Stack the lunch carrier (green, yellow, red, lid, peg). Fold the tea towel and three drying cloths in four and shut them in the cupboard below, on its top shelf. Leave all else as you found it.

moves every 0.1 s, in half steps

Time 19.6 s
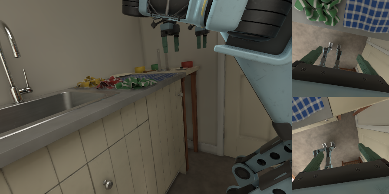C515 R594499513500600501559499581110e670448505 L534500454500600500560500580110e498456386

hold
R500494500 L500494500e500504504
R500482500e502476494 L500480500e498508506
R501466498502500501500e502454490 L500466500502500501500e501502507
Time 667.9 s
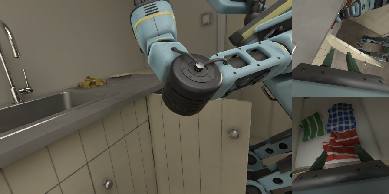C515 R517613504444575535553500585082e623570505 L514514404516588544594500465038e519516324

R474502489500500500474
R468502484
R466504483500500500483
R465504485
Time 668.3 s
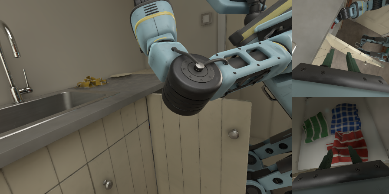C515 R511613501444575535553500585042e617569500 L514514404516588544594500465038e519516324

R467506486500500500485
R467508486
R467508486500500500486
R468508484
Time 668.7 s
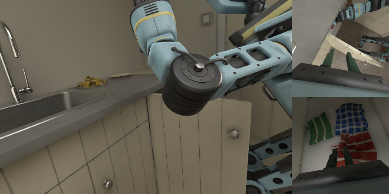C515 R504615498444576535553500585014e609567494 L514514404516588544594500465038e519516324

R470508485500500500486
R471508486
R475508487
R482504490
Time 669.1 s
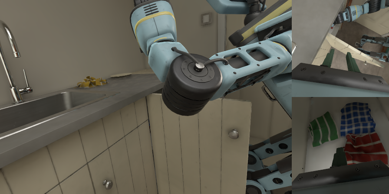C515 R497617495444576535553500585000e603563489 L514514404516588544594500465038e519516324

R492504494
hold
hold
hold
R503500499
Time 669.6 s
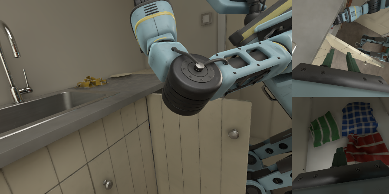C515 R496617494444576535553500585000e602562487 L514514404516588544594500465038e519516324

R506500496 B503500500
R509500493 B506500500
R512502492 B508499500
R517504490 B510499500
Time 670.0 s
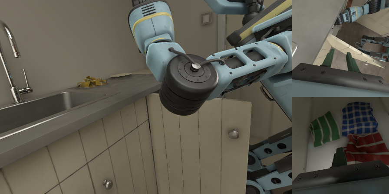C515 R496617494444576535553500585000e602564489 L512514405517588544594500465038e517516325

R521500487e517512512 B513499500
R522500483 B514499500
R522502483 B514499500
R522502483 B514500500
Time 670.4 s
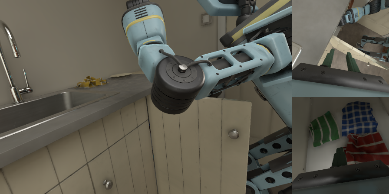C515 R496617494445576535553500585000e601567494 L507514409517588544594500465038e512516329

R522498483 B514500500
R521502487 B513499500
R518500488 B511499499
R515500489 B509499499
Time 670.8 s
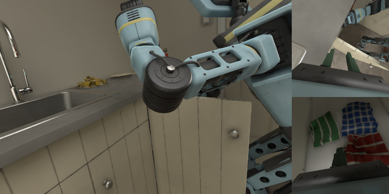C515 R496617495444576535553500585000e600570498 L502514412517588544593500464038e508516332

R510498491 B507500500
R504500495
hold
hold
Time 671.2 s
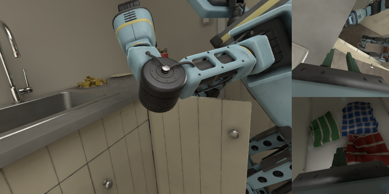C515 R496617494445576535553500585000e600571499 L501514413517588544593500464038e506516333

R502498501
hold
hold
hold
R500502500
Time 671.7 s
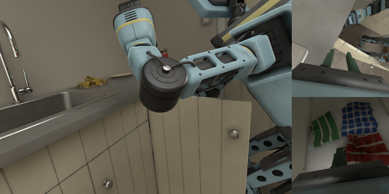C515 R496617494444576535553500585000e600571499 L501514413517588544593500464038e506516333

R497506501
R492512503
R490518504
R488522503501500503500
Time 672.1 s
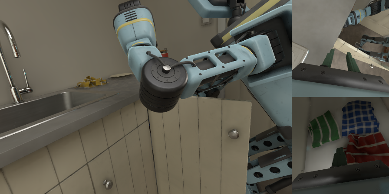C515 R495620495445576535553500585000e599571498 L501514413517588544593500465038e506516333

R485524504
R487524505
R489524506499498502500
R492522503
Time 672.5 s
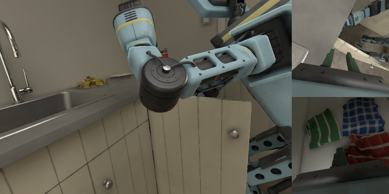C515 R492625496443575535552500585000e597570495 L501514413517588544593500465038e506516333

R495518502
R497516501
R499516502
R500516500
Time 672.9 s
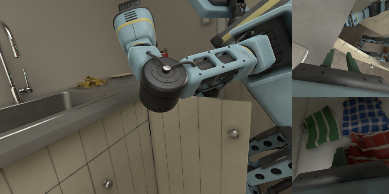C515 R491629496443574535552500585000e596570494 L501514413517588544593500464038e506516333

R500514500
R500510500
hold
R500502500
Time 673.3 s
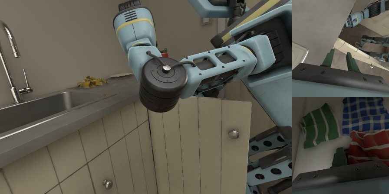C515 R491631496443574534552500585000e595570493 L501514413517588544593500464038e506516333

hold
hold
hold
R499502502
R500504500
R500508500
R500510500
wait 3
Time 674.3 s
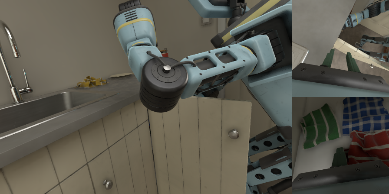C515 R491631496442574535552500585000e595569492 L501514413516588544593500464038e506516333

R502508501
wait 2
R499508502
R498508506
R493508510
R493508512
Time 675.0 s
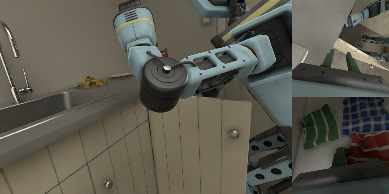C515 R490631497442574534552501586000e594569492 L501514413516588544593500465038e506516333

R495508511
R495508511
R495508511
R493508510
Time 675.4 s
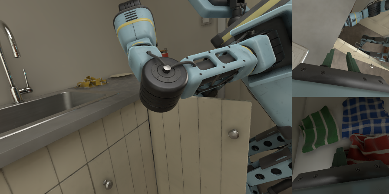C515 R489631499442574534552501586000e593568492 L501514413516588544593500465038e506516333

R493508512
R495508513
R497508512
R499508513
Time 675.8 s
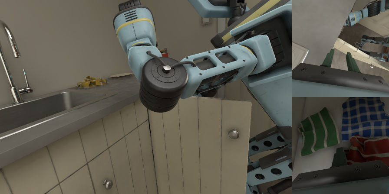C515 R487631501442574534552501586000e591566492 L501514413516588544593500465038e506516333

R500508515501502498500
R500508515
R500508515
R500508515
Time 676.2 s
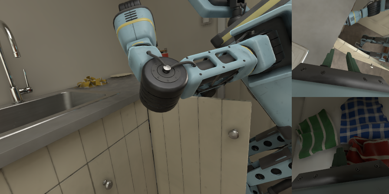C515 R487631503443574535552500585000e590565492 L501514413516588544593500464038e506516333

R502508516
R503508514
R502508512
hold
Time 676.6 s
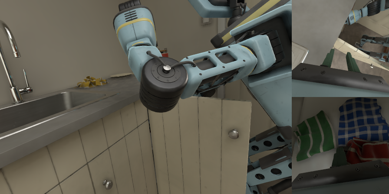C515 R486631505443574535552500585000e590565493 L501514413516588544593500464038e506516333

hold
hold
R502502501500500500500
R504504502
R504498500
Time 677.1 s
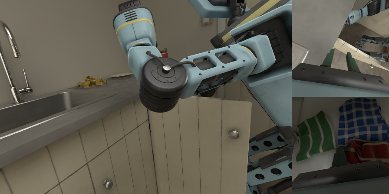C515 R486631506442574535552500585000e591565493 L501514413517588544593500464038e506516333

R505488498
R503480497
R502478494
R503478493501500498500
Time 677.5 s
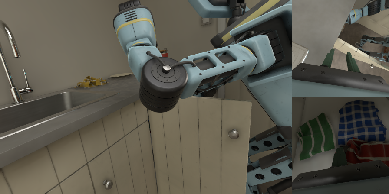C515 R487628505443574535552500585000e593566495 L501514413517588544593500464038e506516333

R506476492
R513476484
R521476476
R526476474
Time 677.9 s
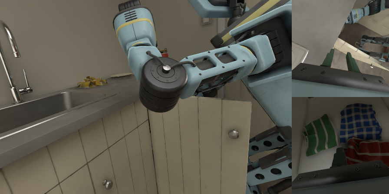C515 R490622502443574535552500585000e596569497 L501514413517588544593500464038e506516333

R527476472
R524480473
R521482476
R514488482
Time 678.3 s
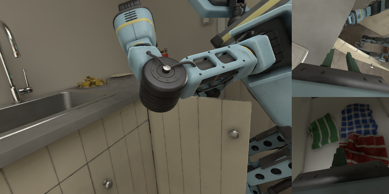C515 R496618496443574535552500585000e601572498 L501514413517588544593500464038e506516333

R508492491
hold
hold
hold
R501500503
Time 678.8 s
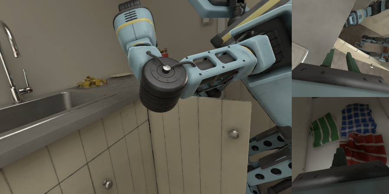C515 R497617495443574535552500585000e602573498 L501514413517588544593500465038e506516333

R504500506500500500517e502498512
R509500515500502500500
R514498523499504502530
R518496529499506502500
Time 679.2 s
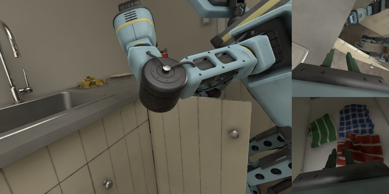C515 R499616498443574536553500585031e604573501 L501514413517588544593500464038e506517333

R519498532502508501519
R519498532502506501500
R521502533502506501511
R519506532500508500500
